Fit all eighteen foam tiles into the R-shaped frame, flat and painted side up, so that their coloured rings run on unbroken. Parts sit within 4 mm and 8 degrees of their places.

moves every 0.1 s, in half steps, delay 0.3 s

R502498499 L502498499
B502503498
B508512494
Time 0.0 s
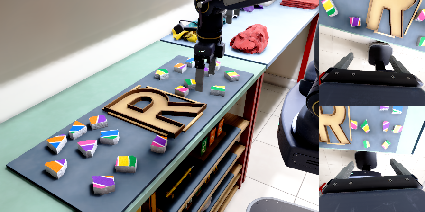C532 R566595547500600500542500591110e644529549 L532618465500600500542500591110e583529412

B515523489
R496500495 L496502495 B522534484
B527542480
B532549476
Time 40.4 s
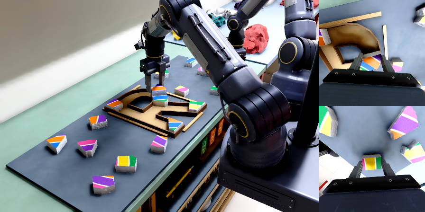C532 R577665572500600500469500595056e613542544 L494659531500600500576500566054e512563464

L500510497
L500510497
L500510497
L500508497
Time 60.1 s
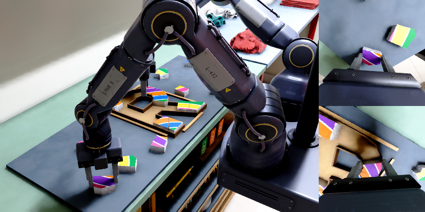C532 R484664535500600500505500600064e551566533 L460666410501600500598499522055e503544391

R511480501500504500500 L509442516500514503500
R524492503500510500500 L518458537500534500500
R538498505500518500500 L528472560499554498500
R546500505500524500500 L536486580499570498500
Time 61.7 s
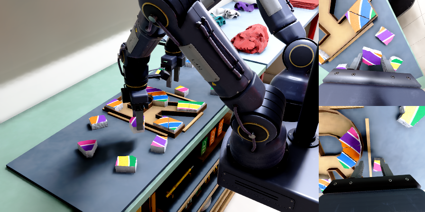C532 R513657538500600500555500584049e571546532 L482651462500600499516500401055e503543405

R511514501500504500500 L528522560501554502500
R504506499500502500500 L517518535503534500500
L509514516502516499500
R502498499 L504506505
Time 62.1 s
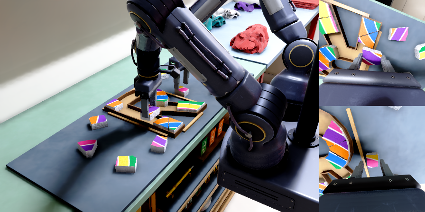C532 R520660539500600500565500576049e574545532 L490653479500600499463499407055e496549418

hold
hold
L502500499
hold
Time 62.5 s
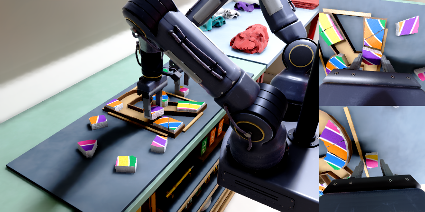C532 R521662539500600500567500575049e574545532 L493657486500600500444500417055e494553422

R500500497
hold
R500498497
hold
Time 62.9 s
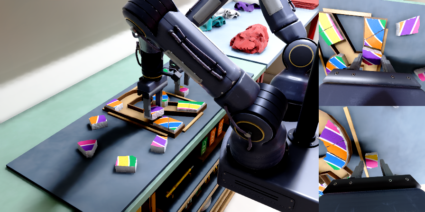C532 R521662539500600500566500575049e574545533 L493657487500600500444500417055e494553422

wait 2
R502502499 L502502499
R502506499 L502508499498502501500
R502508499 L502510499
R503508500 L502510499
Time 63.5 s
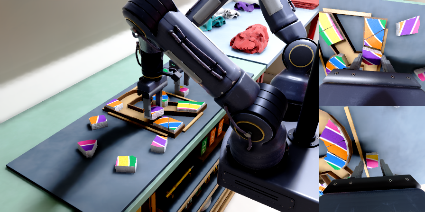C532 R521662538500600500566500575049e573545532 L493657487500600500444500417055e494553422

R503508500 L503510497
R502510499 L503510497
R502510499 L502508499
L500508500
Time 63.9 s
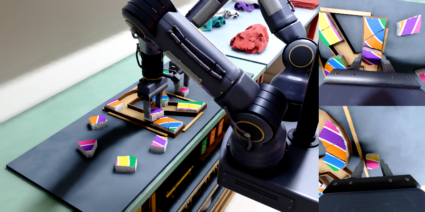C532 R521664538500600500566500575049e572546533 L493659487500600500443499418055e493554424

R502500499500500500483 L502508499
L503508497
L503510497
L503510497
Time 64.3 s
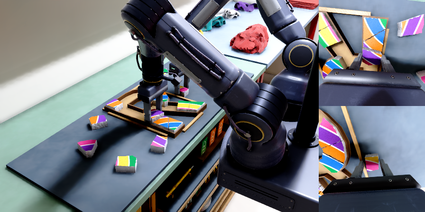C532 R521666538500600500566500575049e571547533 L493661486500600500443499418055e492555425

L503508497500500500510
L503504500500500500509
hold
hold
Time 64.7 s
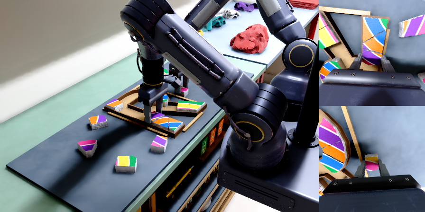C532 R521666538500600500566500575036e571547533 L493664486500600500443499418055e492556425

hold
hold
hold
hold
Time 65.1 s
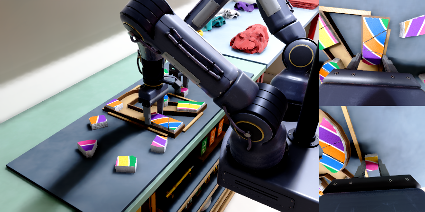C532 R521666538500600500566500575036e571547533 L493665486500600499443499418065e492556426

hold
hold
L500498497
hold
L502500496
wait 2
R502494499 L502494499
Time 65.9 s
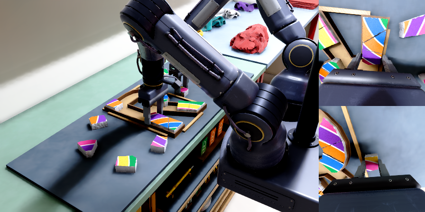C532 R521666538500600500566500575036e571547533 L493664486500600500443499418064e492556426

R502476499 L502476499
R500456497 L500458497503500500504
R496446493 L495458494503498500500
R489446483500498500500 L486470486500492500500
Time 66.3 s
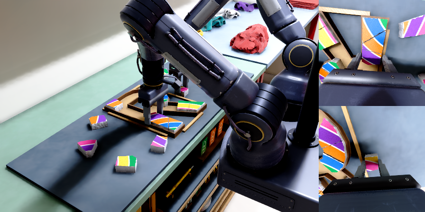C532 R521665538500600500566500575036e571547533 L493664486500600499443499418064e492556425

R469456461500496500500 L459484470500480500500
R451474436500496500500 L432494450500468500500
R436488418502494499500 L409498433500460500500
R428496409500492500500 L400500425500454500500
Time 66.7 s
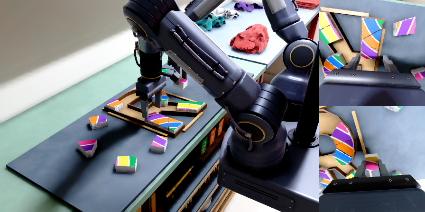C532 R518654536500600500566500575036e576542530 L490656484500600501447500415068e494552420

R425498406500492500500 L398500424500452500500
R424500404501494502500e438530461 L396500423500452500500
R425504406500494503500e438534458 L396504423498454501500
R428510409498494501500e437538454 L400510428498454501500
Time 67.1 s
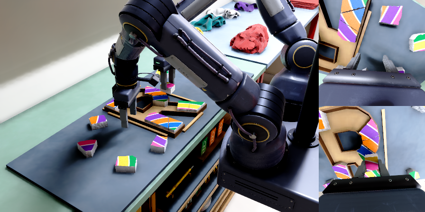C532 R504651518500600500562500578036e567544523 L470656469500600501476501403068e493552411

R437516420498494501500 L414516436500460500500
R453522438498494501500 L433520449500470500500
R470520462 L457518468498480501500
R489512483 L484514487498490501500
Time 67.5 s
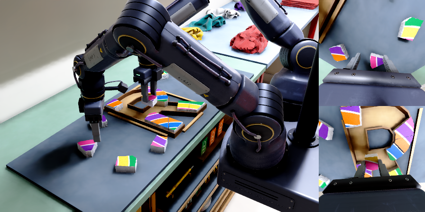C532 R487653498500600500558500581036e554551513 L448658453500600500511500401068e490555403

R499506496501500502500 L497504497
hold
L501498502
hold
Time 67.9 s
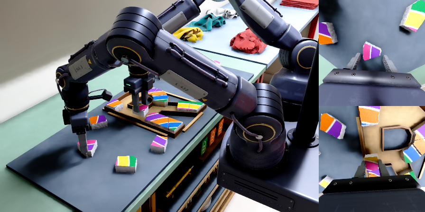C532 R482657491500600500557500582036e547557508 L440662447500600500523500403068e487559402

hold
hold
R504498502
R505498503 L504496502
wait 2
R501498502
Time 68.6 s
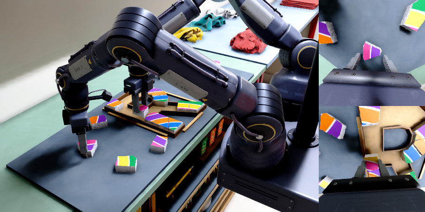C532 R482657491500600500557500582036e546557507 L439662447500600500524500403068e487560402

hold
L504502502
R501498502 L504506502
R501500502 L504506502
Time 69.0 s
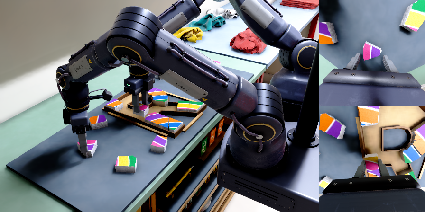C532 R482657491500600500557500582036e547557507 L440662448500600500523500403068e487559402

R501506502 L504506502
R503510500 L503506500
R503510500 L503508500
R503510500 L503508500
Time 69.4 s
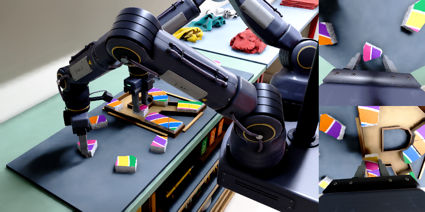C532 R482657491500600500557500582036e546557507 L440663448500600500523500403068e486560402

R503510500 L503506500
R503508500
R503506500
R503508500 L503498500501502502482
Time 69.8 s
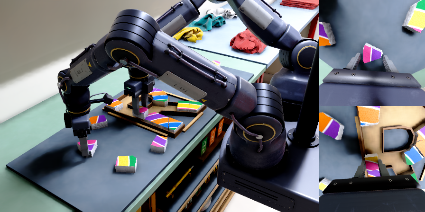C532 R481660491500600500557500582036e546558507 L440665448500600500523500403068e486561403

R503508500
R504508499 L503498500500500500500
R504508499
R504510499498500501510
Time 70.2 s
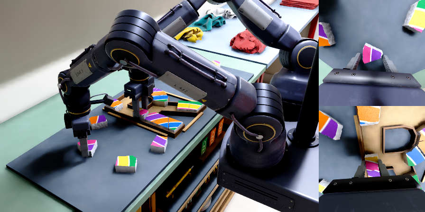C532 R482662491500600500557500582036e545559507 L440665448500600500523500403068e486561402

R504506499498500501509
R503502500500500500500
hold
hold
